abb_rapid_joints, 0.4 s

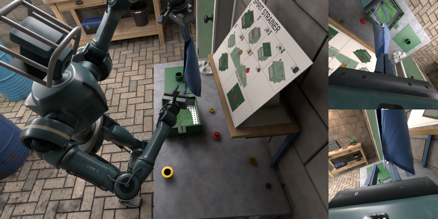R joints 67 20 -81 94 -69 10 -43, 473 170 259, 18 98 -8, 98 -18 1, 31. L joints 145 23 -126 66 128 -100 68, 507 214 494, 14 11 -98, -61 80 0, 2. Torso joints 406. Base. Camera 571 -500 928, -19 61 -77, 98 13 -13
T_ROB_R: MoveAbsJ [67.4,19.6,-80.7,94.4,-69.0,10.3,-42.6], vmax, fine, tool0;
T_ROB_R: g_MoveTo 30.5;
T_ROB_L: MoveAbsJ [144.9,22.9,-125.6,65.9,127.6,-100.2,67.8], vmax, fine, tool0;
T_ROB_L: g_MoveTo 1.8;
Set_torso [405.5];
Set_base [0.0,0.0,0.0];

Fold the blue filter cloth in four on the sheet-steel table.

T_ROB_R: MoveAbsJ [68.6,17.8,-82.0,92.9,-69.4,9.2,-41.5], vmax, fine, tool0;
T_ROB_L: g_MoveTo 0.0;
